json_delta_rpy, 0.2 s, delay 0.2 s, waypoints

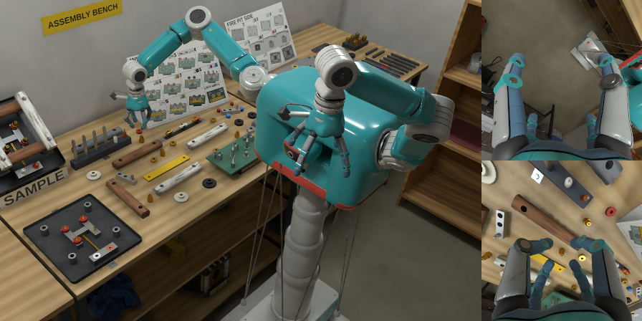R 259 -640 142, 0 0 -100, -99 14 0, 39, tips 0 -26 123, 27 0 123, 0 26 123, -27 0 123. L 433 237 576, 1 0 -100, 0 -100 0, 126, tips 0 73 123, 73 0 123, 0 -73 123, -73 0 123. Base. Camera 1214 681 1240, -60 -51 -62, -68 73 6

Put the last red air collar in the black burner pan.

{"right": {"position": {"x": -75.5, "y": -102.4, "z": -38.0}, "rotation": {"roll": -0.2, "pitch": 0.3, "yaw": -14.7}, "thumb": {"thumb_x": 0.0, "thumb_y": -0.1, "thumb_z": 0.0}, "index": {"index_x": -0.1, "index_y": 0.0, "index_z": 0.0}, "middle": {"middle_x": 0.0, "middle_y": 0.1, "middle_z": 0.0}, "ring": {"ring_x": -0.5, "ring_y": 0.0, "ring_z": 0.2}}, "left": {"position": {"x": -0.1, "y": -0.1, "z": 0.0}, "rotation": {"roll": 0.1, "pitch": 0.3, "yaw": -0.1}}, "base": {"forward": -0.1, "left": 0.0, "turn_left": 0.0}}
